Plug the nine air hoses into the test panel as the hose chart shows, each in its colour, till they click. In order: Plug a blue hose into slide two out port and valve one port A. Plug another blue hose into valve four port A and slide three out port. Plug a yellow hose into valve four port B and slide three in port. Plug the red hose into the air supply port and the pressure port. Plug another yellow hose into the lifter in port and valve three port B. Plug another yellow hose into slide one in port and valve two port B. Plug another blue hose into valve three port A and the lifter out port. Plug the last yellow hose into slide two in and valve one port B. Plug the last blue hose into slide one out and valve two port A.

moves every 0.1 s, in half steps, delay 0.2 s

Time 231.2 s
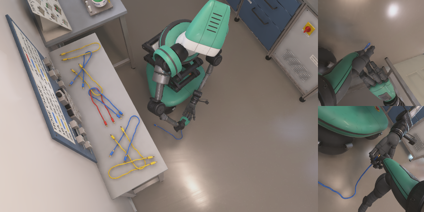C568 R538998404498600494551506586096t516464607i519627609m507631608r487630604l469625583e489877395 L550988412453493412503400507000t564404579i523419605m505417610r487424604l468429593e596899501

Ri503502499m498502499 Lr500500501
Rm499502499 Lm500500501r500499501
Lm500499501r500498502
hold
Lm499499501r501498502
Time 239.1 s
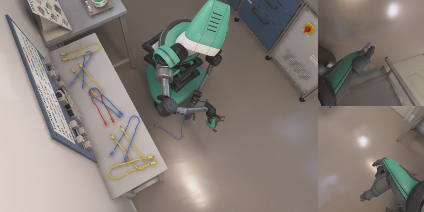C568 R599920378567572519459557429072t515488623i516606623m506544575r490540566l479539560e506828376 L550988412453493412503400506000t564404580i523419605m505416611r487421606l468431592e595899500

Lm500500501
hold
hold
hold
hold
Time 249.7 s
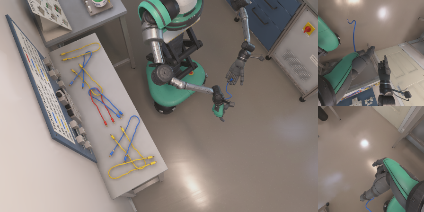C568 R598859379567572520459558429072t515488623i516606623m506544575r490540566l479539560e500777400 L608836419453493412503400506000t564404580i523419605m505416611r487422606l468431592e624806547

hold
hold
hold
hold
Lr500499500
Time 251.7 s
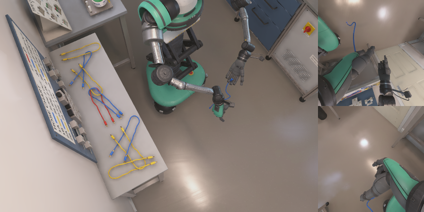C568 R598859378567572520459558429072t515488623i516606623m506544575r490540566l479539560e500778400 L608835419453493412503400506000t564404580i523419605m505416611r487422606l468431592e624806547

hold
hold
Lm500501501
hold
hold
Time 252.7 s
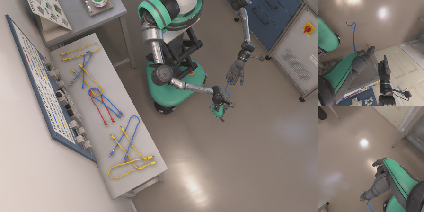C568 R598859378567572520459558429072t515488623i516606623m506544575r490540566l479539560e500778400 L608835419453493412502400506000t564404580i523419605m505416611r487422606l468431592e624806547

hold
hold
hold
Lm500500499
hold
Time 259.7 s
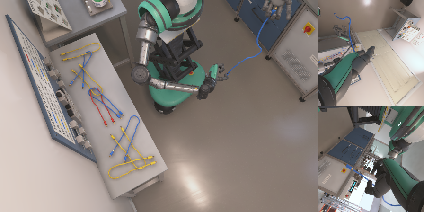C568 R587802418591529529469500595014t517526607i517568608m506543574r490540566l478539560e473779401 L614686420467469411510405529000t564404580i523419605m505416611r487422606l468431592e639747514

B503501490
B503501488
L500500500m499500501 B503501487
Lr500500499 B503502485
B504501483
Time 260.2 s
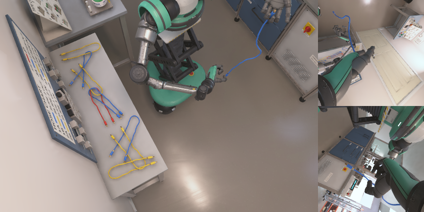C568 R585802415592529526472500596014t517526607i517568608m506543574r490540566l478539560e470779402 L613687416464470412511405528000t564404580i523419605m505416611r487421607l468431592e640747509

B504501482
B505501482
B505502482
B505502482
Lr501500500 B504502482
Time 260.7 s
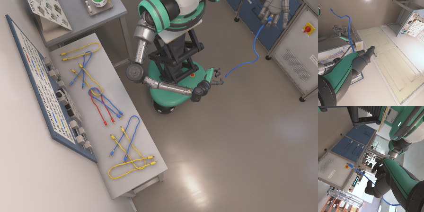C568 R581802410593529521478500598014t517526607i517568608m506543574r490540566l478539560e465779404 L608687410459470414513405528000t564404580i523419605m504416612r487422606l468431592e642747500

Lm500500499 B504501483
B503501485
B503501487
B503501488
B502501491
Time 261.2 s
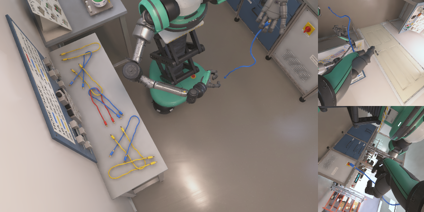C568 R577802406594529515484500599014t517526607i517568608m506543574r490540566l478539560e461779407 L604687404454470416515405527000t564404580i523419605m505416611r487422606l468431592e643747493

B501501493
hold
B501500498
Lm500500501 B501500498
B501500496
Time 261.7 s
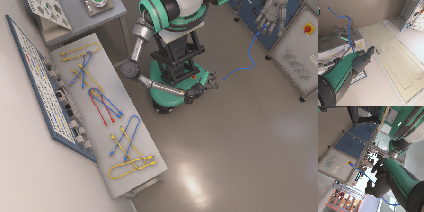C568 R575802405595529513486500599014t517526607i517568608m506543574r490540566l478539560e460779408 L602687403453469417515405526000t564404580i523419605m505416611r487421606l468431592e643747490

B501500493
Lm500501500r499500500 B502501491
B503501489
R500500500 B503501487
B504501484
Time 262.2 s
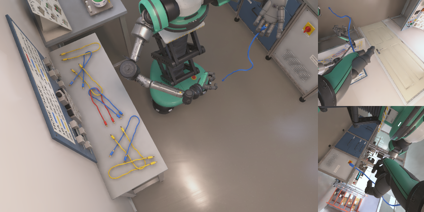C568 R573802403595529510489501599014t517526607i517568608m506543574r490540566l478539560e458779409 L600686400450469419516405526000t564404580i523419605m505416611r486422606l468431592e643747486

Lr501500500 B504502483
B504502482
B504501482
B505501482
B505501482
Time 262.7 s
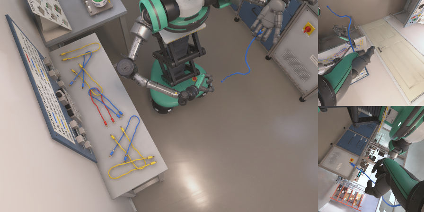C568 R569802399596529505494500600014t517526607i517568608m506543574r490540566l478539560e454779412 L596687395446469422517405525000t564404580i523419605m505416611r487421606l468431592e643747478

Lm499500499r500501500 B504502482
B504502484
B503502486
B503501487
B502501489
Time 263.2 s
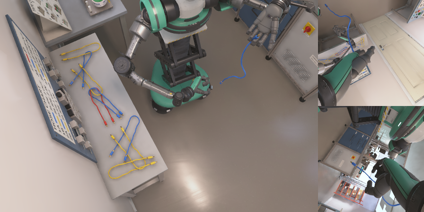C568 R564802395596529499501500600014t517526607i517568608m506543574r490540566l478539560e450779415 L590687389441469425519405524000t564404580i523419605m504416610r487422606l468431592e643747470

B502500491
B501500494
Lm500500501
B501501499
Lr500500501 B501500497
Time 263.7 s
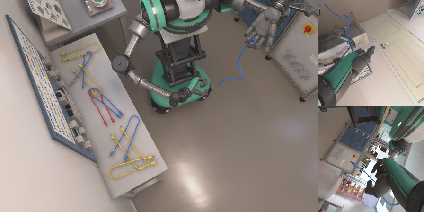C568 R561802394596529497503500600014t517526607i517568608m506543574r490540566l478539560e448779416 L588687387439470427519405523000t564404580i523419605m505416611r487422606l468431592e642747466

B501500495
B502500492
Lr501500500 B503501490
Lr501500499 B503501488
B503502486
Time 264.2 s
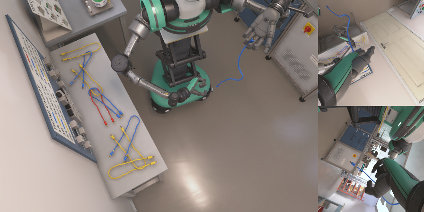C568 R559802393596529495505500600014t517526607i517568608m506543574r490540566l478539560e447779417 L585687385437470428520405523000t564404580i523419605m505416611r487422607l468431592e642747463

B504502484
B504502483
Lm500500499 B504501482
B504501481
B504501482
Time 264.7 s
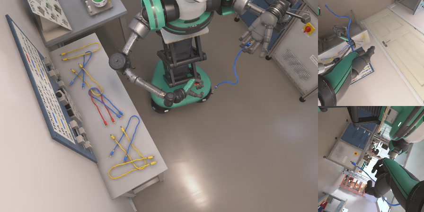C568 R555802390595529490510500599014t517526607i517568608m506543574r490540566l478539560e443779421 L581687381434469431521405522000t564404580i523419605m505416611r487422606l468431592e641747456

B504502483
B504502483
B504501484
Lm500500501r499500500 B504501486
B503501488
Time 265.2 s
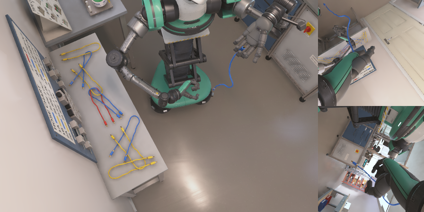C568 R549802387594529484517501599014t517526607i517568608m506543574r490540566l478539560e440779425 L574687376430469436523405521000t564404580i523419605m505416611r487421606l468431592e639747448

B502501489
Lm500501500 B502500492
B502501495
Lr501501500
B500500498
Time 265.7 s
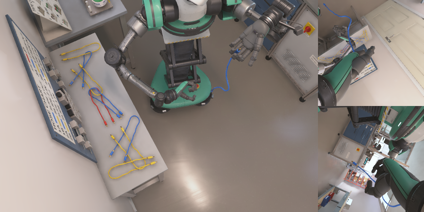C568 R546802386594529481520500598014t517526607i517568608m506543574r490540566l478539560e438779427 L571687374428470438523405520000t564404580i523419605m505416611r486421606l468431592e638747443

Lm499500500 B500500497
B501500494
B502501492
B503501489
B503501487
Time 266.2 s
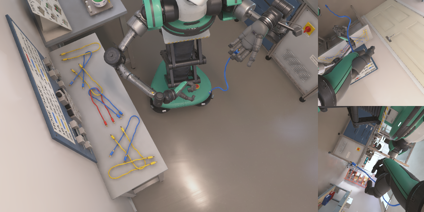C568 R544802385593529479522501598014t517526607i517568608m506543574r490540566l478539560e437779428 L569686373427470439523405520000t564404580i523419605m505416611r487422606l468431592e637747441

B504501485
Lm500500499r500499500 B504501484
B504502483
B504501482
B504502482
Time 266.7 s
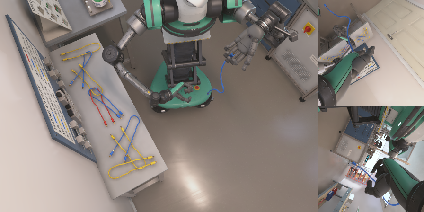C568 R540802383592529475526500596014t517526607i517568608m506543574r490540566l478539560e434779431 L564687370424470443524405518000t564404580i523419605m505416611r487421606l468431592e635747434

B504501482
B504502482
Lm500500501 B504501483
Lr501501500 B504502485
B504501487
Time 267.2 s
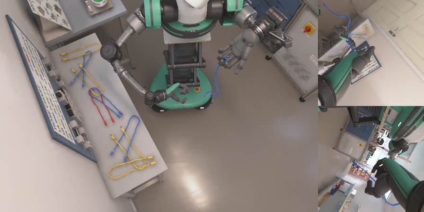C568 R533802381591529469532500595014t517526607i517568608m506543574r490540566l478539560e432779436 L557687367420470448525405517000t564404580i523419605m505416611r487421606l468431592e632747426

B503501488
B502500490
B501501493
B501501496
Lm499501500r499500500
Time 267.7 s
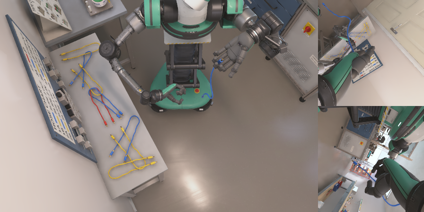C568 R530802380589529466536500593014t517526607i517568608m506543574r490540566l478539560e430779439 L552687365418470451526405516000t564404580i523419605m505416611r487422606l468431592e630747421

B501500498
B501500496
B502500493
Lr501500500 B502501491
B503501489
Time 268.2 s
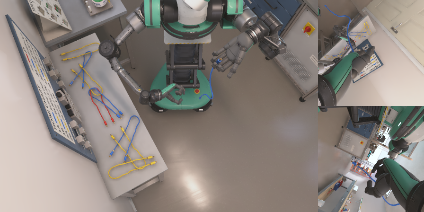C568 R528802380589529464537500593014t517526607i517568608m506543574r490540566l478539560e429779440 L551687364418469452526405515000t564404580i523419605m504416611r486422606l468431592e629747420

B503501487
Lm500500499 B504501485
B504502483
B504501482
B504501482
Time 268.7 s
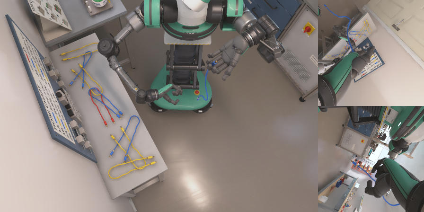C568 R524802379587529460541500591014t517526607i517568608m506543574r490540566l478539560e428779443 L545687362416470456527405514000t564404580i523419605m505416611r487422606l468431592e626747414

B504501482
B504502482
Lm500500501 B504502482
B504502484
B504501485
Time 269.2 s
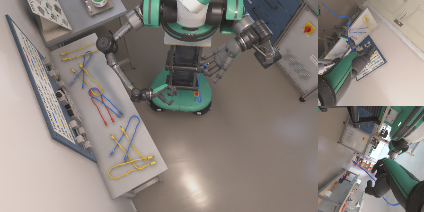C568 R517802378584529454548500588014t517526607i517568608m506543574r490540566l478539560e425779448 L537687360413470462528405512000t564404580i523419605m505416611r487422606l468431592e622747407

B503501487
B503501489
B502501492
B501500494
hold
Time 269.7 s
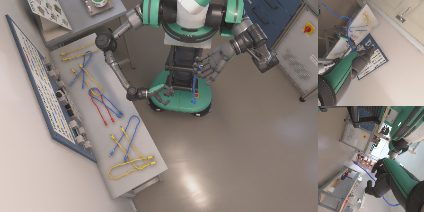C568 R513802377582529451551500586014t517526607i517568608m506543574r490540566l478539560e424779451 L532687358411470465528405511000t564404580i523419605m505416611r487422606l468431592e619747401

B501500498
B501500498
B501500495
Lm500500499 B501501493
B503501490
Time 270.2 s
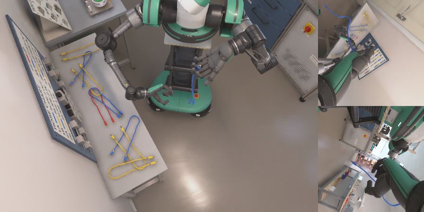C568 R511802377582529450552500585014t517526607i517568608m506543574r490540566l478539560e424779453 L531687358411470466529405511000t564404580i523419605m505416611r487422606l468431592e617747400

B503501488
B504501485
B504502484
B504502483
Lm500500501 B504501482
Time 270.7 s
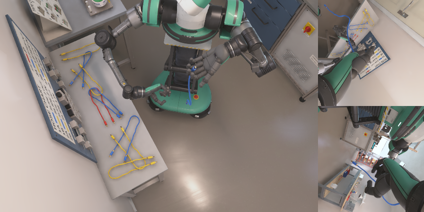C568 R507802377579529447556500583014t517526607i517568608m506543574r490540566l478539560e422779456 L525687357410470470529405510000t564404580i523419605m505416610r487422606l468431592e614747395

B504501481
B504501482
B504502482
B504502483
B504502484
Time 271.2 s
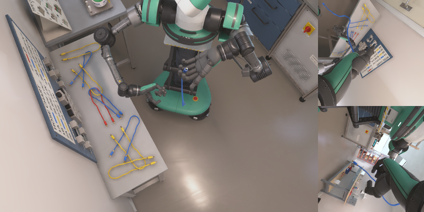C568 R500802377576529442561500580014t517526607i517568608m506543574r490540566l478539560e421779461 L517687356408470476529405508000t564404580i523419605m505416611r487422606l468431592e608747389

B504501486
B503501488
B502501490
B502500492
B502500495
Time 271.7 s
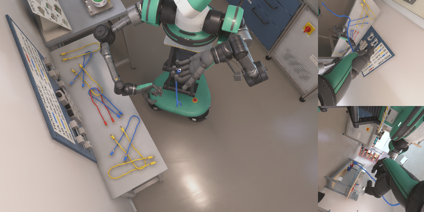C568 R496802377573529438564500577014t517526607i517568608m506543574r490540566l478539560e420779465 L512687355407470480530405506000t564404580i523419605m505416611r487422606l468431592e604747384

Lm499501499
Lr499500500 B500501498
B500500497
B501500494
B502500492
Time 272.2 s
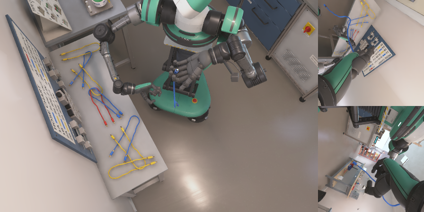C568 R494802378572529437565500576014t517526607i517568608m506543574r490540566l478539560e420779466 L510687355407469481530405506000t564404580i523419605m504416610r486422606l468431592e603747382

Lr501500500 B503501489
Lm500500501 B503501487
B504502485
B504502484
B504502483
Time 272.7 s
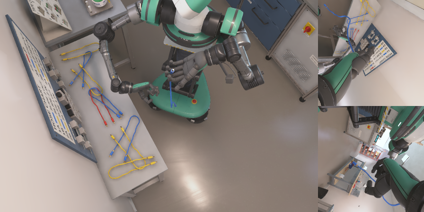C568 R490802378570529435568500573014t517526607i517568608m506543574r490540566l478539560e420779470 L505687355406470485530405505000t564404580i523419605m505416611r487422606l468431592e599747379

B504501482
B504501482
B504501482
B504502482
B504502483
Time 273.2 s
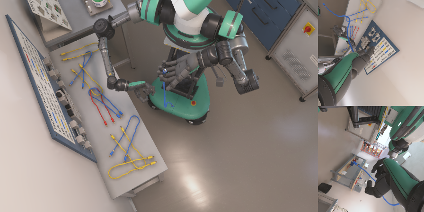C568 R484802379566529430573500569014t517526607i517568608m506543574r490540566l478539560e419779475 L497687356405470491530405503000t564404580i523419605m505416611r487422606l468431592e592747373

B504501485
B504501487
Lm501500499 B503501488
B502501490
Lr501500501 B501500493
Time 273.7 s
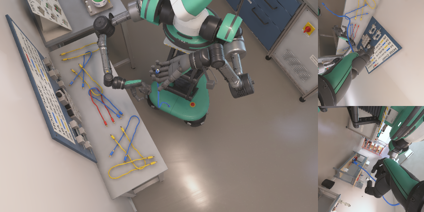C568 R478802380562529427576500565014t517526607i517568608m506543574r490540566l478539560e419779479 L490687356405470496530405501000t564404580i523419605m505416611r487422606l468431592e587747369

hold
Lm499500500 B500500499
B501500498
Lm499500501r500500499 B501501496
B502501493
